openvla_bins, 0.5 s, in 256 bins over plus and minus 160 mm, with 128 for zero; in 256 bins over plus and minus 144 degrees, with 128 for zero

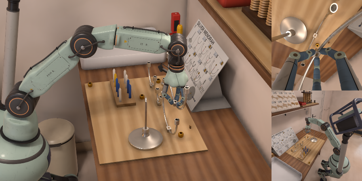R 160 43 1831, 1 84 54, 98 -11 14, 18, tips 0 -13 146, 16 9 146, -16 9 146. Base. Camera 1201, 0 -84 -54

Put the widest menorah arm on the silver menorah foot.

61 99 76 128 128 128 5 128 128 128 128 128 128 128 128 128 128 128 128
